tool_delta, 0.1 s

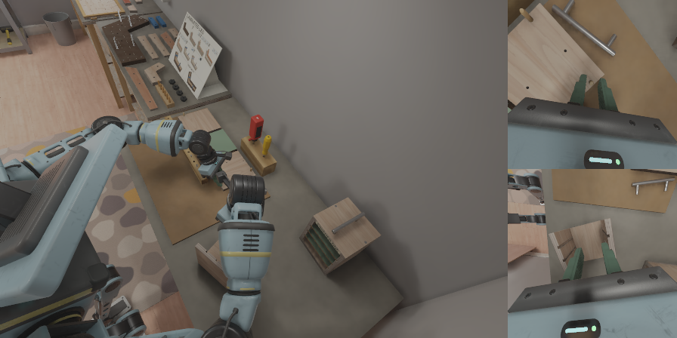R 9 702 342, -14 98 12, 63 -1 78, 34. L -38 900 609, 38 91 -16, -40 0 -92, 22. Base. Camera 944, 9 79 60, 99 -11 0

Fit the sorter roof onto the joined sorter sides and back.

R500500500 L498500504 B500500500
